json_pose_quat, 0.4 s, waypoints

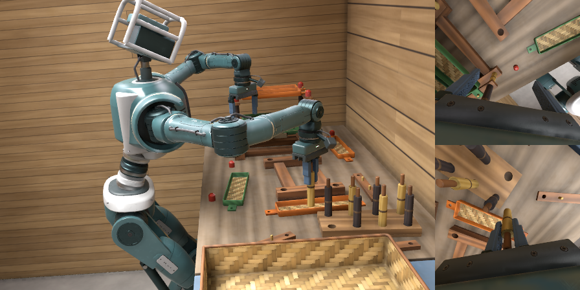R 457 -364 941, 0 -1 -100, -86 -51 1, 21. L 401 170 1019, 0 1 -100, -87 -50 0, 110. Base. Camera -26 -1527 1478, 17 93 -31, 98 -20 -8
{"right": {"position": [0.457, -0.364, 0.941], "rotation": [0.004, 0.868, -0.496, 0.000], "gripper": 0.021}, "left": {"position": [0.401, 0.170, 1.019], "rotation": [0.003, -0.866, 0.500, 0.004], "gripper": 0.110}, "base": [0.000, 0.000, 0.000]}

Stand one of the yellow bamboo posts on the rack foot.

{"right": {"position": [0.445, -0.227, 0.938], "rotation": [0.002, 0.957, -0.290, 0.000], "gripper": 0.000}}
